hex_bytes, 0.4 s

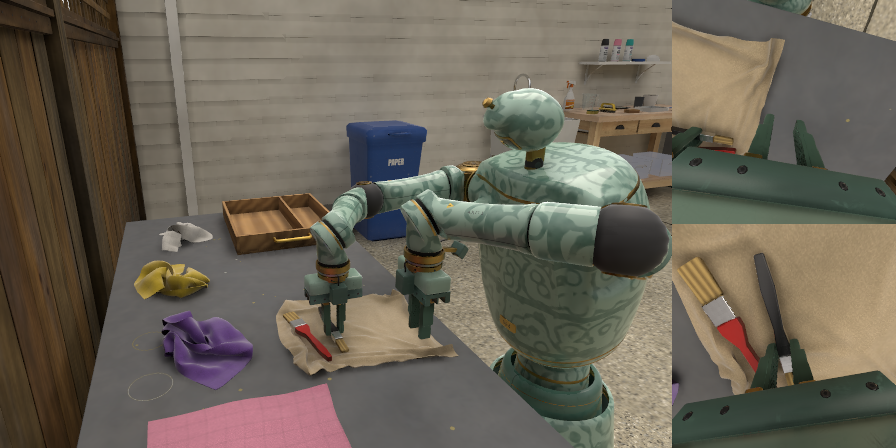R -6 538 871, 1 100 -1, 95 0 31, 17. L 150 461 748, 0 100 0, 31 0 -95, 27. Base. Camera 563, 0 33 94, 100 0 0

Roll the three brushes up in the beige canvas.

810828843800800800E2B800800800800800800C00800800800
